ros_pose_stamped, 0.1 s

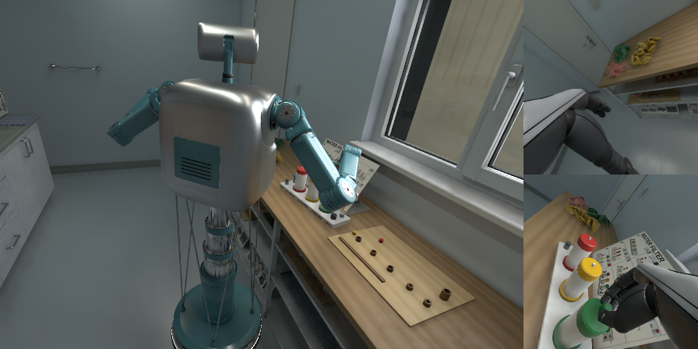R 353 -399 187, 6 6 -100, 96 28 7, 9, tips 15 35 124, 23 59 125, 7 59 125. L 329 482 281, 0 0 -100, -100 0 0, 96, tips 15 12 123, 21 -106 124, 4 -106 125. Base. Camera -847 -486 741, 85 31 -43, 38 -92 8
right_pose: {position: {x: 0.3534, y: -0.3992, z: 0.1869}, orientation: {x: 0.600, y: 0.799, z: 0.039, w: 0.006}}
right_gripper: {position: 0.0088}
right_thumb: {thumb_x: 0.0145, thumb_y: 0.0351, thumb_z: 0.1239}
right_index: {index_x: 0.0235, index_y: 0.0589, index_z: 0.1253}
right_middle: {middle_x: 0.0065, middle_y: 0.0589, middle_z: 0.1251}
left_pose: {position: {x: 0.3290, y: 0.4821, z: 0.2812}, orientation: {x: 0.707, y: -0.707, z: 0.000, w: 0.000}}
left_gripper: {position: 0.0960}
left_thumb: {thumb_x: 0.0151, thumb_y: 0.0120, thumb_z: 0.1231}
left_index: {index_x: 0.0212, index_y: -0.1056, index_z: 0.1242}
left_middle: {middle_x: 0.0041, middle_y: -0.1062, middle_z: 0.1253}
base: {forward: 0.0000, left: 0.0000, turn_left: 0.000}

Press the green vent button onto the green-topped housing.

right_pose: {position: {x: 0.3522, y: -0.3996, z: 0.1819}, orientation: {x: 0.600, y: 0.799, z: 0.048, w: 0.000}}
right_gripper: {position: 0.0000}
right_thumb: {thumb_x: 0.0155, thumb_y: 0.0515, thumb_z: 0.1184}
right_index: {index_x: 0.0218, index_y: 0.0502, index_z: 0.1217}
right_middle: {middle_x: 0.0055, middle_y: 0.0508, middle_z: 0.1207}
left_pose: {position: {x: 0.3290, y: 0.4823, z: 0.2815}, orientation: {x: 0.707, y: -0.707, z: 0.000, w: 0.000}}
